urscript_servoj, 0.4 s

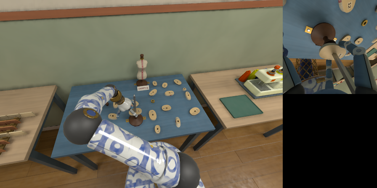R joints -71 58 -58 103 29 55 93, 460 129 109, -1 -43 -90, 3 -90 43, 108, tips 0 -111 127, 34 16 150, -33 15 149. Torso joints 541. Base. Camera 17 140 802, 65 -10 -76, -15 -99 0
servoj([-1.2382, 1.0161, -1.0062, 1.7969, 0.5041, 0.9564, 1.6257])
rq_move(62)
set_thumb([0.000, -0.111, 0.127])
set_index([0.034, 0.016, 0.150])
set_middle([-0.033, 0.015, 0.149])
set_torso([0.541])
set_base([0.000, 0.000, 0.0000])

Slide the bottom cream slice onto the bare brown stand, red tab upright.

servoj([-1.2179, 1.0485, -0.9655, 1.8051, 0.5354, 0.9033, 1.6229])
rq_move(88)
set_index([0.023, 0.014, 0.147])
set_middle([-0.023, 0.015, 0.147])
set_base([0.000, 0.000, -0.0003])
